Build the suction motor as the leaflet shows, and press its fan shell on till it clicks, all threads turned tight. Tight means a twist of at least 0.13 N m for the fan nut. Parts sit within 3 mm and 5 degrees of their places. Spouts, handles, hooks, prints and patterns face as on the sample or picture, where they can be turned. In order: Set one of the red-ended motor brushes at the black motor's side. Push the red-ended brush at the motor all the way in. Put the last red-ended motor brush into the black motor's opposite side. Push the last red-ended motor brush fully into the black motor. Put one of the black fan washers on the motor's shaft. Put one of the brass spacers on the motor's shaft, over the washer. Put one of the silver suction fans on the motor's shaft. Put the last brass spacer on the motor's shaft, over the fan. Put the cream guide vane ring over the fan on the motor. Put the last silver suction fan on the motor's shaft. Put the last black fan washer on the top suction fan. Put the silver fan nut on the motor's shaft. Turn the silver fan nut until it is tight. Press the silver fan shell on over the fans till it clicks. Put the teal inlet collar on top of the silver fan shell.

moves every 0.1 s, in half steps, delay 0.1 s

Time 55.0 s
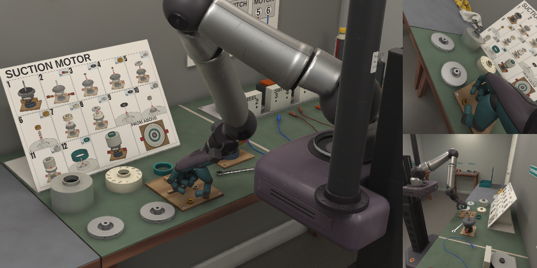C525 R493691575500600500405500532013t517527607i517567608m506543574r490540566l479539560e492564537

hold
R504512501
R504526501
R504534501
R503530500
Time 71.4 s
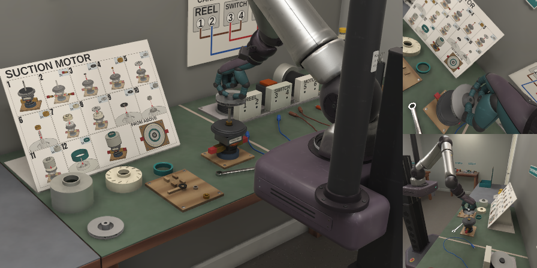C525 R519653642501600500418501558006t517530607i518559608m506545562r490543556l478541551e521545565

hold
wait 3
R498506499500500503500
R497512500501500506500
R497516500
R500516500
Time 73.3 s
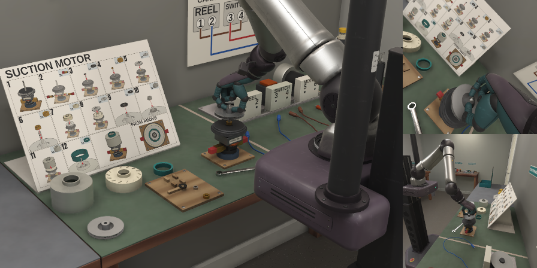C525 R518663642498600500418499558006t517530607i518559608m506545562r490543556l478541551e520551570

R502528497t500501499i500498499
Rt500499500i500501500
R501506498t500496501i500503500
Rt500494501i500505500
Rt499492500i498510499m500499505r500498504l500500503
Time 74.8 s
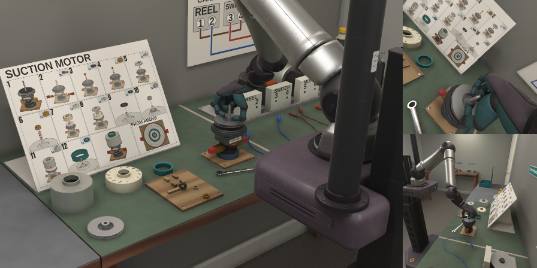C525 R518669642498600501418498558015t517525606i518566606m506544571r490540562l479539556e519555573

Rr500500502l500500502
Rr500500502l500500501
R503496500i500501500
R503476500r500500501
R502452497500496500500
R498422486501494498500t500503499i500497499m500500499r500501499
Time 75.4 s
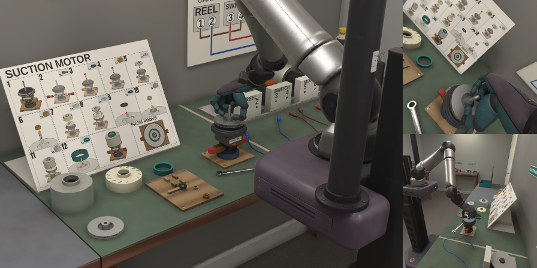C525 R518667642498600501418498558016t517525606i517569608m506544574r490540566l478539559e519554573

R493408467500490497500t500501500i500499500m500500501r500501500
R483438434t500502499i500498499m500500499e498444435
R475486402498492499500t500499500i500500501m500500501e490460439
R470530380498492499500t500501500i500498500m500500499e481476447
R469552371t501504500i501496499m500500497r500500497l501501498e479488456
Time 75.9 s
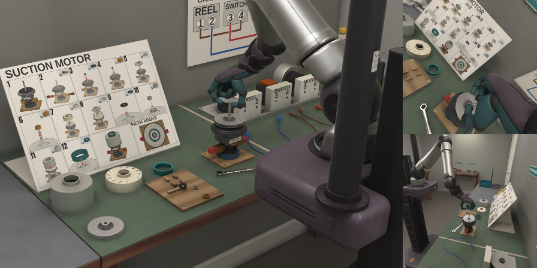C525 R516656634499600501416499554013t517527606i517567607m506544574r490541566l478539559e520544563

R468558369500494500500t500500501i500499500m500500501r500499500l501500500e474494459
R470560367500494500500i500501501e468502460
R468560366500494500500m500500502e461510459
R468562366498494499500t500499500i500501500e454518459
R470562367498494499500e446526458
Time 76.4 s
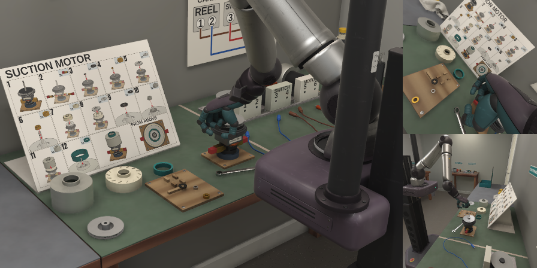C525 R509668606499600501413499550013t517527607i517566608m506543574r490540566l479539559e515543554

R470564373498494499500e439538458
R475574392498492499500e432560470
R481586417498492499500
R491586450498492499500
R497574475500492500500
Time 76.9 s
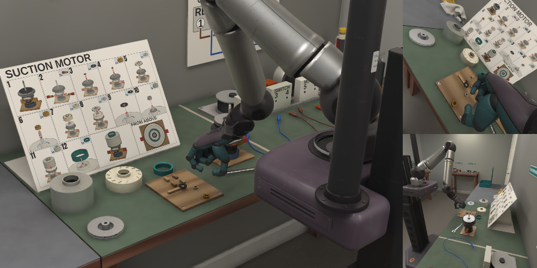C525 R503683584500600500411500545013t517527606i518567608m506544574r490540566l479539559e503551547

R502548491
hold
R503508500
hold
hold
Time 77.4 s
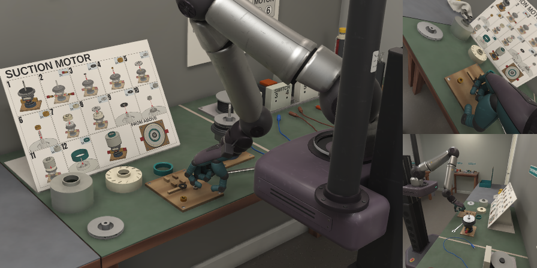C525 R503691582500600500410500543013t517527606i518567608m506544574r490540566l479539559e497561549

hold
R485490496500496500500
R466484491500492500500
R438478485500486500500
R422482480500482500500e502472456
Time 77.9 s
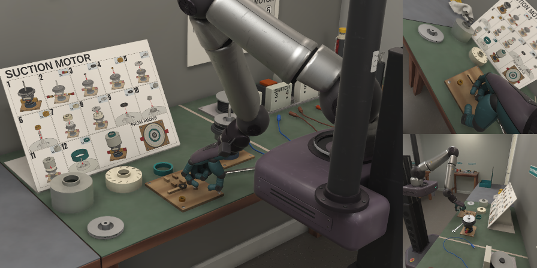C525 R500690581500600500409500541013t517527606i518567608m506544574r490540566l479539559e497560548

R429498480500484500500
R450514486500488500500
R475518493
hold
hold
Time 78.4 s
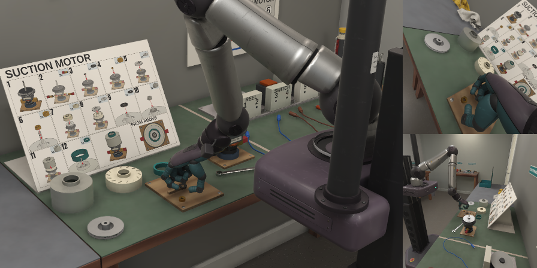C525 R488690579501600500405501533013t517527606i518567608m506544574r490540566l479539559e496558543

hold
hold
R501510498
R500520497
R500528497
R500528497
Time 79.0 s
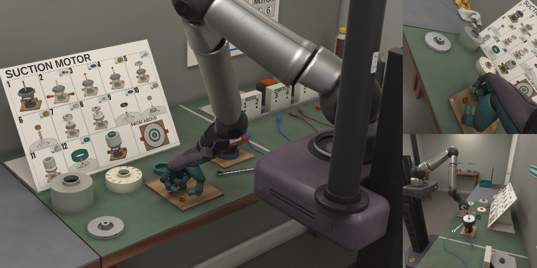C525 R488693578501600500405501532013t517527606i518567608m506544574r490540566l479539559e495560543

R501524498
R500520500500498503500
hold
hold
R503502500500500500500
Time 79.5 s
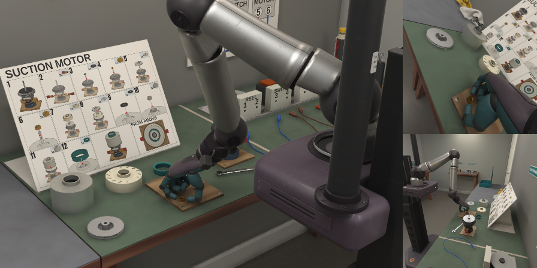C525 R488697578500600500405500532013t517527606i518566607m506544574r490540566l479539559e493565544

Rt500505500i500496500
hold
Ri500496501
Ri500496501
Rt500502500i500496501
Ri500495500
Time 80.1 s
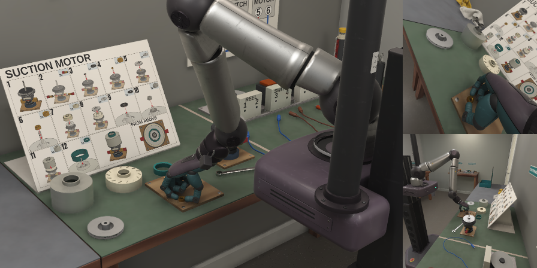C525 R487697578500600500405500532006t517532606i518562607m506543574r490540566l479539559e493566544

Rt500499500i500499500
Rt501501499i501498499m500500499r500501499
Rt501503498i501497498m500500497r500500497l500500498
hold
Rt500503499i500496499m500500497r500500497l501500497
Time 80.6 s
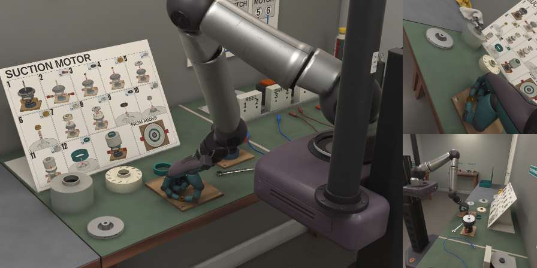C525 R487697578500600500405500532004t518532606i519560607m507544573r490540565l479539559e493566544

Rm500500497r500500497
Rm500500497r500500497l501501497
Rm500500497r500500497
hold
R504498501m500500497r500501498l500501498
R504480501500504500500
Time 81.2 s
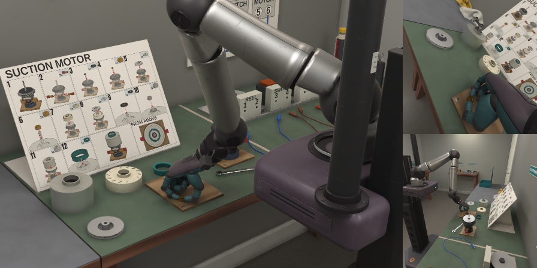C525 R487697578500600500405500532004t518533606i518560607m507544568r490540560l479540554e493566544

R506456505500510500500
R512424520500516500500m500501499r499501499l500501499e536426483
R523406538500518500500
R538408568500518500500
R548418594500518500500
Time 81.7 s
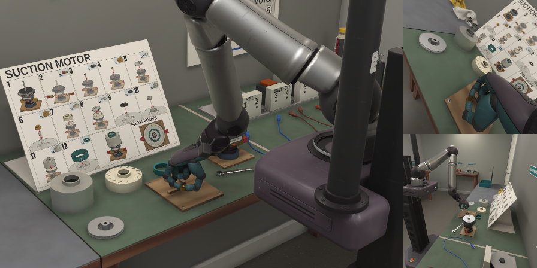C525 R489688581500600500408500538004t518533606i518560608m507544565r490541558l479541552e498556543

R558430611500516500500
R561436616500516500500e563458552
R563440618500514500500e557468550
R563440618500514500500e551474545
R563440621501514498500e550480544
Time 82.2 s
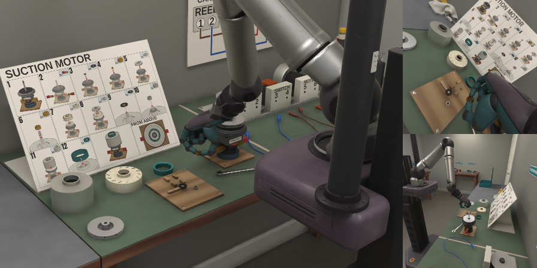C525 R499674601500600500412500548004t518533606i518560608m507545565r490541558l479541552e511545551

R563440621501514498500e545486540
R563442621501514498500e540492539
R563442618500514500500e536498538
R560442615500514500500e530504539
R557446608500514500500e524508537
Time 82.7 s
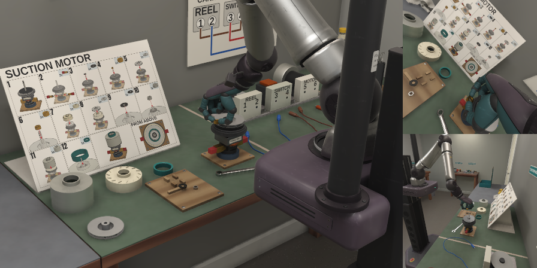C525 R511662625500600500417500556004t518533606i518560608m507545565r490541558l479541552e519542560

R546464587
R535482563500508500500
R521496534
hold
hold
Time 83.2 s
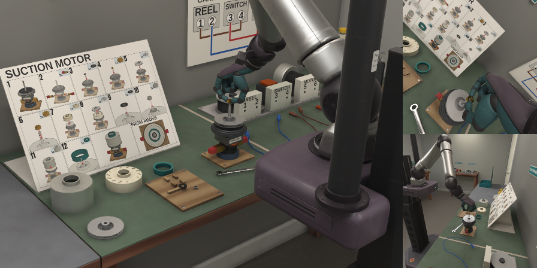C525 R519656641500600499421501562004t518533606i518560608m507545565r490541558l479541552e523544566

hold
hold
R500502497505500507500
R498504499508500509500
R500508497510500510500
R498510499507500508500
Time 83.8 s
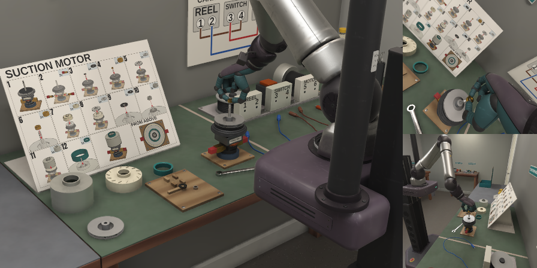C525 R519656642498600501422498562004t518533606i518560608m507545565r490541558l479541552e524544567

R501512498
R501510498
R501508498
hold
hold
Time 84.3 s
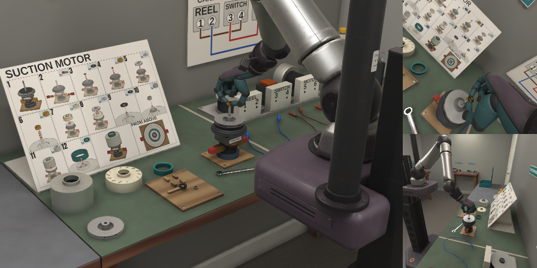C525 R519658642495600504422493562004t518533606i518560608m507545565r490541558l479541552e524545568

hold
hold
R501518498502500501500
R502536497
R504548498
R503544500503500500500t499501499r500501500
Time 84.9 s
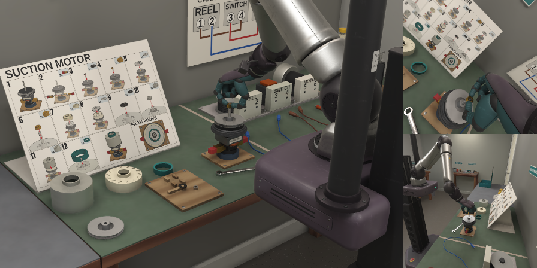C525 R519661642495600505422493562004t518533606i518560608m507545565r490541558l479541552e524547570

R501530498t500501500i500499500
R501516498t500499500i500501500r500499500
Rt500496500i499503500r500499500
Rt500495500i499505499
Rt499493501i499507499m500498504r500500503l500500502
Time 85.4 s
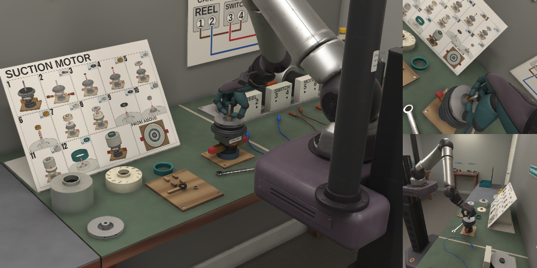C525 R519667642495600506422492562006t518532606i518561608m507545565r490541558l479541552e523550573

Rt500497500i500504500m500500506r500499504l500499503
Rm500500506
Rt500501500m500500505l501497504
Rm500500504r500500502l501498503
Rr500500502l501499503
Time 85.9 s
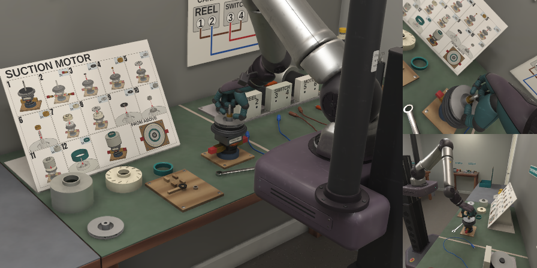C525 R519667642495600506422492562014t517526606i518567608m507544571r490540561l478540555e523550573

Rr500500502
Rr500500502
Rr500500502l500500501
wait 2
R501476498
R498456496t499494500i499506500
R481440488500496500500t499490501i499509500
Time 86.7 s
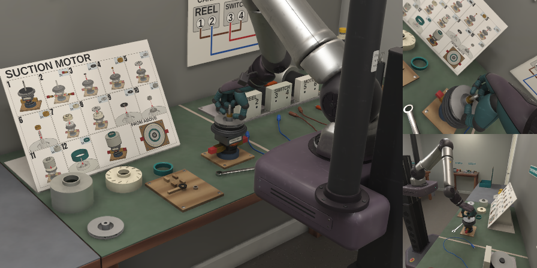C525 R519667642495600506422492562013t517527607i518567608m507544574r490540566l479539559e523550572

R458444472498494499500t499492500i499508500
R428470456498490499500
R403500442497486498500e466490453
R389524434497484498500e455506460
R382536430497484498500
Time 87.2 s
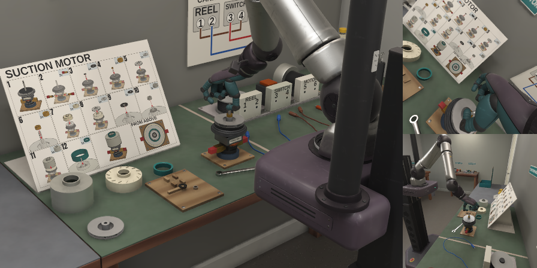C525 R510658637495600505419493558027t516518607i517576608m507544574r490540566l479539559e522543564

R380538429498484499500
R380538429498484499500
R381538428498484499500
R381540428497484498500
R380540429497484498500e452530465
